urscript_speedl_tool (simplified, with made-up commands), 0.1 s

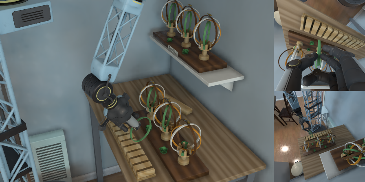R -21 732 958, 41 84 37, -68 0 74, 5, tips 0 -16 176, 30 18 178, 0 12 178, -30 -25 119. Base. Camera 949, 0 51 86, 100 0 0

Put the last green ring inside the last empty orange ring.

speedl(in_tool([0.080, -0.212, -0.068, -0.19, -0.36, -0.17]), a=5)
rq_move(255)
set_thumb([0.000, 0.000, 0.000])
set_index([0.000, 0.000, 0.000])
set_middle([0.000, 0.000, 0.000])
set_ring([0.000, 0.000, 0.000])
set_base([0.000, 0.000, 0.00])
